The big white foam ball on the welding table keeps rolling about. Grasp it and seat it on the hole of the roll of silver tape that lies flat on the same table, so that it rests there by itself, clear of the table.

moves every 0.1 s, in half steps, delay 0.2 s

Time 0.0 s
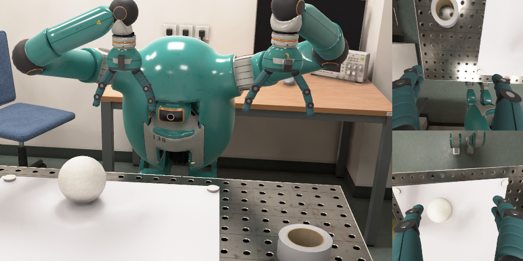C521 R455609579499600500600501494126t500425646i512574647m488574647e391584594 L550597544501600500400501507126t500575645i512426647m488426647e591573597

hold
Lt500502499i500498499m500498499
Lt500510494i500490495m500490495
Lt500519488i500480489m500480489
Lt500522483i500476484m500476484
Lt500517485i500481486m500481486
Lt500510491
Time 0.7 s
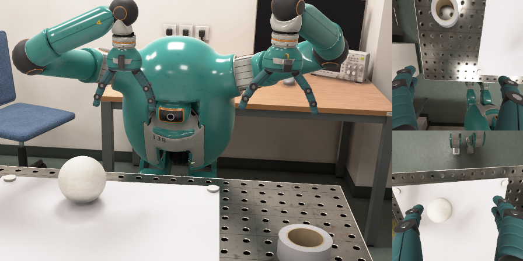C521 R455609579499600500600501494126t500425646i512574647m488574647e391584594 L550597544501600500400501507126t500595632i512405634m488405634e591573597

hold
hold
R496500501 L498500500t500499501i500501501m500501501
R480500501e478492515 L482506505496506503500t500491508i500511506m500511506e503496504
R460500502e458482530 L463512509493512505500t500488510i500513508m500513508e505492509
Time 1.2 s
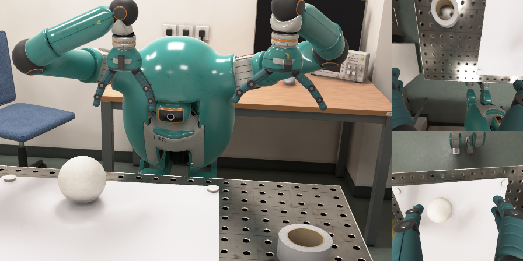C521 R455609579499600500600501494126t500425646i512574647m488574647e391584595 L550597544501600500400501507126t500602626i512399629m488399629e591573597

R440498505e444476546 L443518514491518509500t500488510i500512508m500512508e505496505
R430498506e437472557 L428524516488522512500t500492505i500504503m500504503
R424500505e436476564 L416528518486526512500t500497502i500503502m500503502
R422500505e441476567 L410532519484528514500t500492504i500507503m500507503
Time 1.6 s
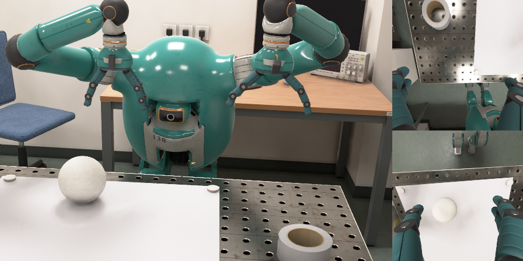C521 R445609579499600500600501494126t500425646i512574647m488574647e380580604 L541600546496600494402497517126t500590636i512411637m488411637e592573598

R422500507e447478568 L408532519484530514500t500483508i500514506m500514506
R426498507e454486563 L408532519484530514500t500500501i500501501m500501501
R436500505 L408534519484528514500t500496502i500504502m500504502e485524478
R450500503 L408532519484528514500t500509495i500493497m500493497
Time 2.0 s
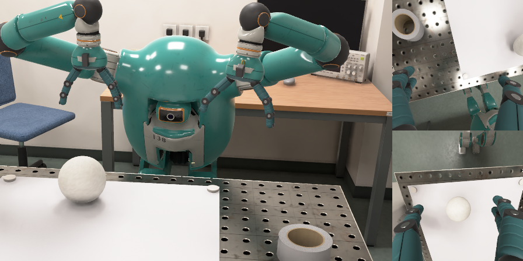C521 R429609581500600500600500494126t500425646i512574647m488574647e368576618 L521607549485598484408492538126t500578642i512421642m488421642e590575595

R472500500 L409532517484530516500t500506497
R490498499 L411534517484530516500
R500500500 L409536517484530514500i500498499m500498499
R500500500498500500500 L409536517484530514500
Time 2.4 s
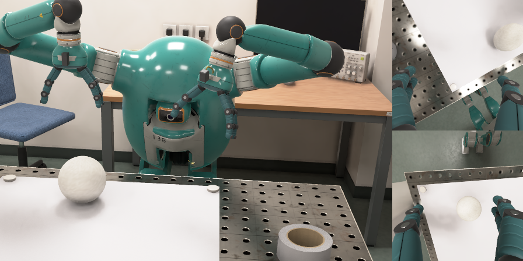C521 R420609581500600500600500494126t500425646i512574647m488574647e364576622 L501614553470593478420488559126t500586639i512415640m488415640e586580590

L409534517484528514500e470522476
L411534515484528514500e464524475
L411536515482528515500e458528474
L411540513484528514500e456532474
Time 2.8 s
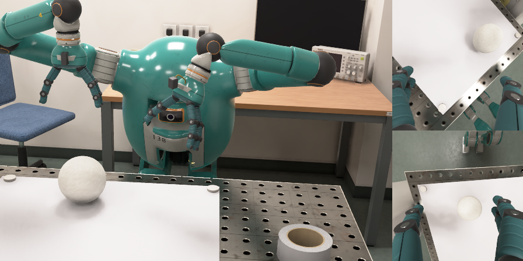C521 R420609581500600499600500494126t500425646i512574647m488574647e364576623 L481621556456586475436490576126t500587638i512414639m488414639e578585584

L411540513484530514500
L413542510484530514500
L424538507484526514500
L436534503488520512500
